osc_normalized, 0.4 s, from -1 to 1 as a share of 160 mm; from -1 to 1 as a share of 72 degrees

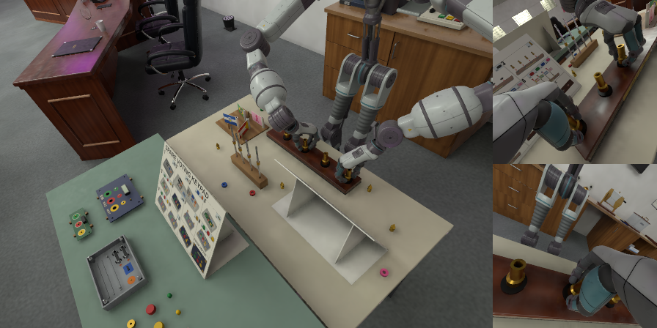R 481 113 59, 0 1 -100, -95 30 0, 24, tips 22 35 153, 33 80 154, 9 78 155. L 477 365 59, -1 -1 -100, -90 44 0, 21, tips 21 -36 154, 34 -77 155, 9 -78 155. Base. Camera 1160 815 1017, -31 -61 -73, -80 58 -14

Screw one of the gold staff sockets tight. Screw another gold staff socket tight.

[0.003, 0.002, 0.002, 0.000, 0.000, 0.308, 0.66, 0.002, 0.005, -0.002, 0.000, -0.016, 0.000, 0.000, -0.005, -0.004, 0.000, 0.000, 0.002, -0.004, -0.003, 0.308, 0.94, 0.005, -0.068, -0.019, -0.004, 0.016, -0.010, 0.000, 0.019, -0.016, 0.000, 0.000, 0.000]
